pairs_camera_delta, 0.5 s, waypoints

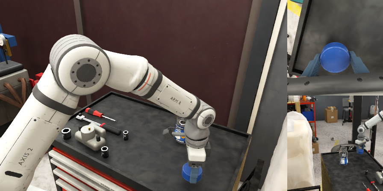R 159 248 768, 1 88 48, 8 -47 88, 63. Camera 1621, 0 -88 -47

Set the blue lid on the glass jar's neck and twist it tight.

position x=+0 y=-153 z=+28 rotation rx=+3.1 ry=-10.8 rz=-10.8 grip=-10
